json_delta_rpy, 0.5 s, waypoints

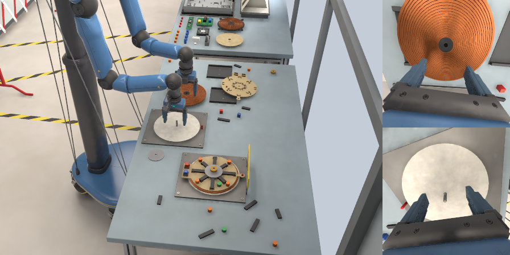R 453 -227 917, 0 -1 -100, -100 0 0, 84. L 451 14 917, 0 0 -100, 100 1 0, 84. Base. Camera 862 -1694 2174, -17 74 -65, 98 22 0

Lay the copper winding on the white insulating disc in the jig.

{"right": {"position": {"x": -7.2, "y": 136.6, "z": -1.5}, "rotation": {"roll": 0.3, "pitch": 0.2, "yaw": 0.1}}, "left": {"position": {"x": -7.3, "y": 127.2, "z": -2.3}, "rotation": {"roll": 0.2, "pitch": 0.2, "yaw": 0.4}}, "base": {"forward": -0.1, "left": -0.3, "turn_left": 0.0}}
